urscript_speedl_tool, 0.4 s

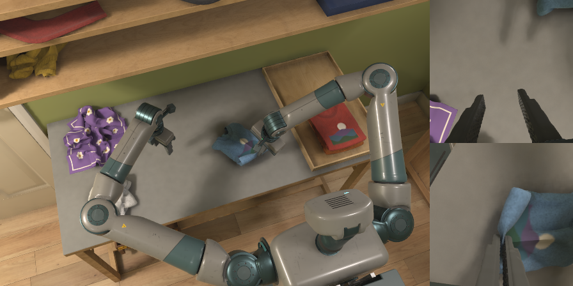R 166 1321 704, -12 98 12, -67 -17 72, 6. L -204 1250 686, 4 99 11, 81 3 -58, 53. Base. Camera 2191, -1 87 49, 100 1 0

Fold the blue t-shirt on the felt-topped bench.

speedl(in_tool([0.000, 0.000, 0.000, 0.00, 0.00, 0.00]), a=5) # right
rq_move(241) # right
speedl(in_tool([0.102, 0.170, 0.017, -0.13, 0.26, 0.19]), a=5) # left
rq_move(142) # left
set_base([0.000, 0.000, 0.000])
